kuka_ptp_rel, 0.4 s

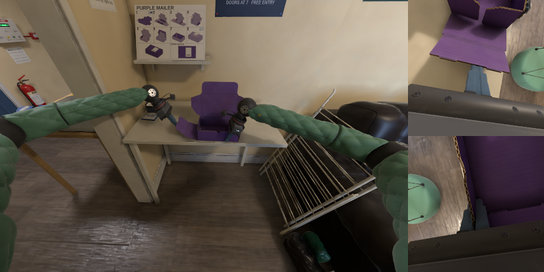R joints 74 44 -76 109 -92 78 -28, 741 -94 20, 1 34 -94, 100 0 1, 3. L joints 86 52 -87 99 110 -67 -47, 808 203 69, 0 -53 -85, -100 -2 1, 0. Torso joints 532. Base. Camera 147 6 504, 78 4 -62, 5 -100 0

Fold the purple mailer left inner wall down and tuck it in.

R: PTP_REL {A1 0.81, A2 0.08, A3 -0.40, A4 0.07, A5 0.58, A6 -0.03, A7 0.14}
R: GRIP(0.4)
L: PTP_REL {A1 6.69, A2 -4.61, A3 -3.11, A4 0.33, A5 0.69, A6 -0.98, A7 34.68}
SET_torso({t1 -5.9})
